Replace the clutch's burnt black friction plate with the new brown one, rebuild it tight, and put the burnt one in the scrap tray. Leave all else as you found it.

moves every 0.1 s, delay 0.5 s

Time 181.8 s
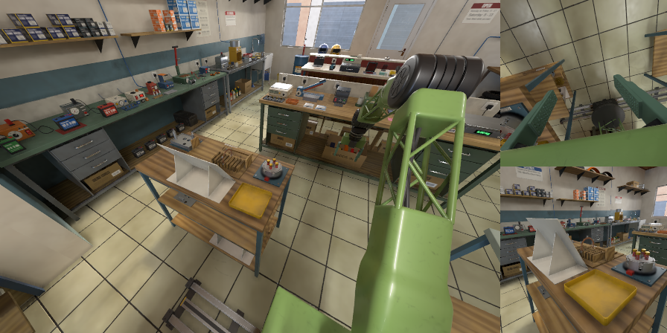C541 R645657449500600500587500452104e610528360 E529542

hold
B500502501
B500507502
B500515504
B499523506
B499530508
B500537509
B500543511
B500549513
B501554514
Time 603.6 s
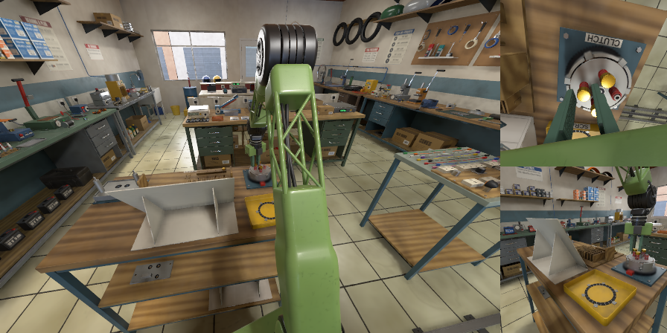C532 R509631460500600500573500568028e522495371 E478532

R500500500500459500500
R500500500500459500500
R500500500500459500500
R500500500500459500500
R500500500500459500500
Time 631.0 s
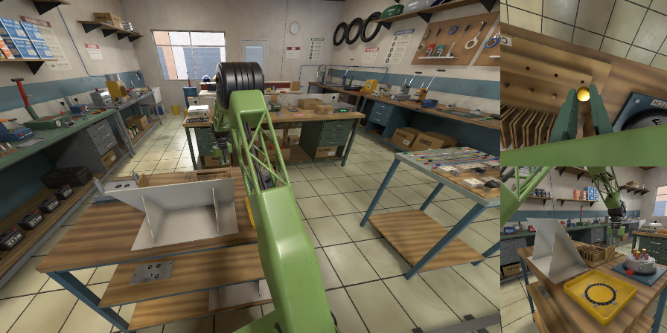C531 R460636476500600500569500572020e495509383 E478532

R535486492499468500500
R539490491499466500500
R541494491500465500500
R542497491500465500500
R542499491500465500500
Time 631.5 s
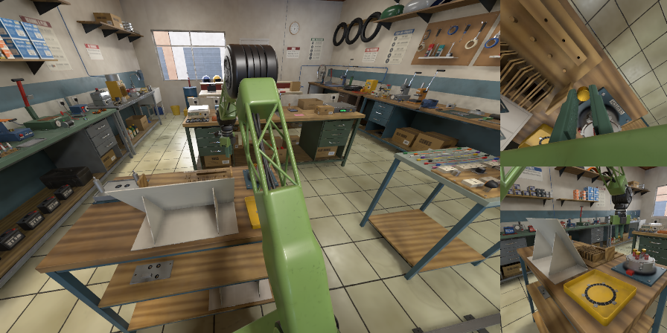C532 R472620473500600501518499598020e504501376 E478532

R542501491500465499500
R542502491500465499500
R542504491500465500500
R541507490500465500500
R537510491500468500500
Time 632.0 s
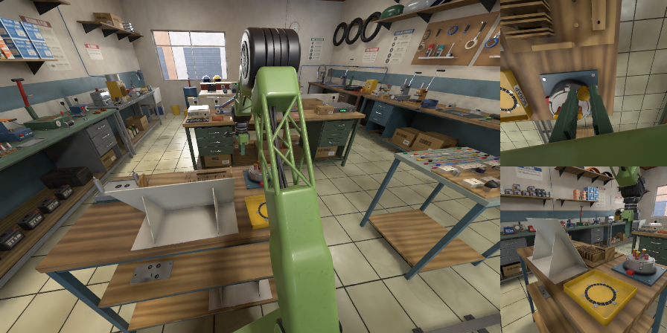C532 R496617468499600500449500586020e516495370 E478532

R530513493500471499500
R520514496500479499500
R510513498500487500500
R503508500500493500500
R500503500
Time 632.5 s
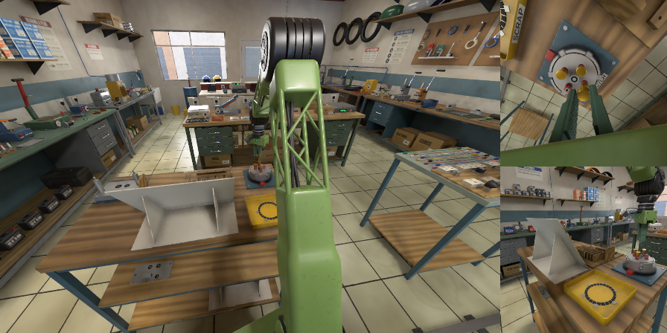C531 R516619463499600500410499543020e527492368 E478532

hold
hold
R499504500
R499509500
R500510501
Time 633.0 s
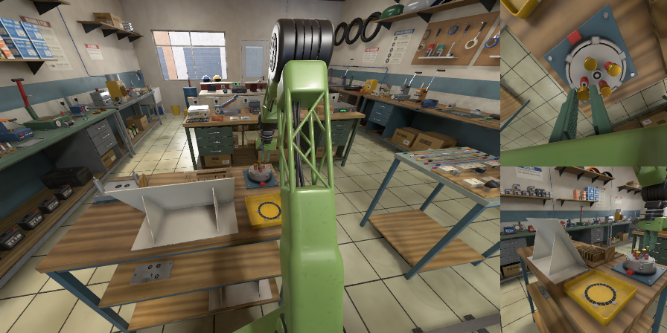C532 R523625462500600500401500516020e530493369 E478532

R500508500
R500507500
R500507500
hold
R500501500
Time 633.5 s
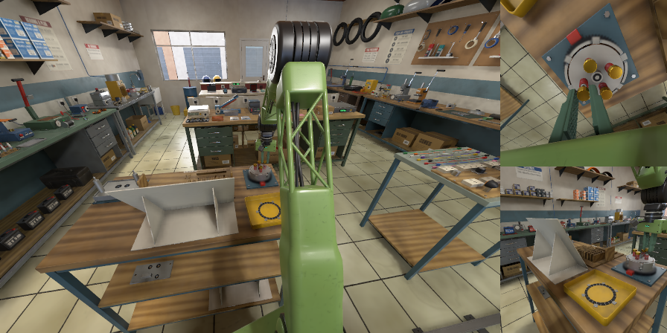C532 R523628462500600500401500516020e530494371 E478532

hold
hold
R500501500500517500500
R500501500500535500500
R500501500500541500500
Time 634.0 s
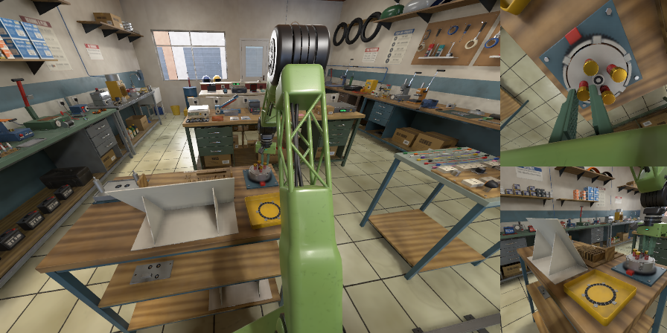C531 R523630462500600500401500516020e529495372 E478532

R500501500500542500500
R500501500500542500500
R500501500500542500500
R500501500500542500500
R500501500500542500500
R500501500500542500500
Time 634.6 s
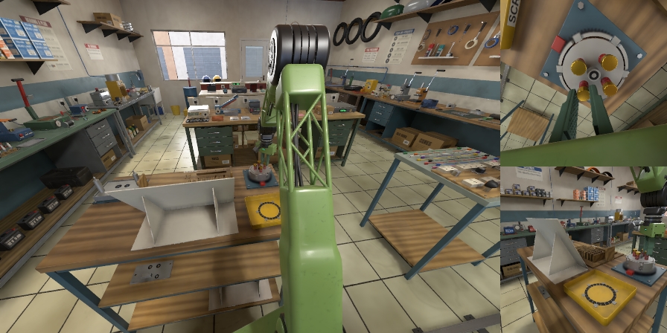C531 R523630462500600500425500566020e529495372 E478532

R500501500500542500500
R500501500500542500500
R500501500500542500500
R500501500500541500500
R500501500500541500500
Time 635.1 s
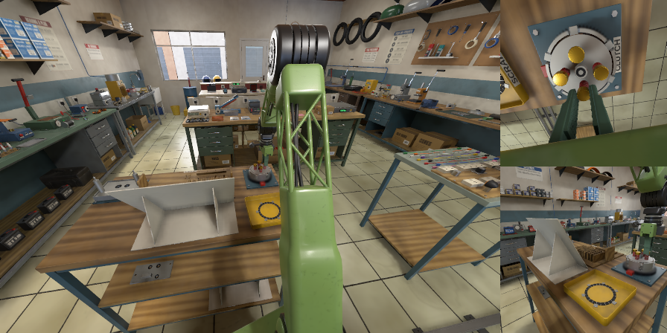C531 R523630462500600500493500600020e529494372 E478532

R500501500500542500500
R500501500500542500500
R500501500500542500500
R500501500500542500500
R500501500500542500500
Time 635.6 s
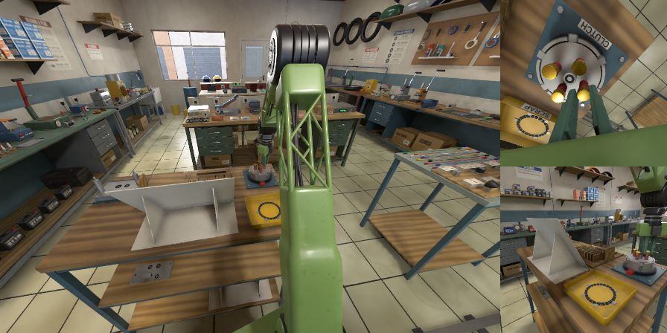C531 R523630462500600500564500577020e529494372 E478532

R500501500500542500500
R500501500500542500500
R500501500500542500500
R500501500500542500500
R500501500500542500500
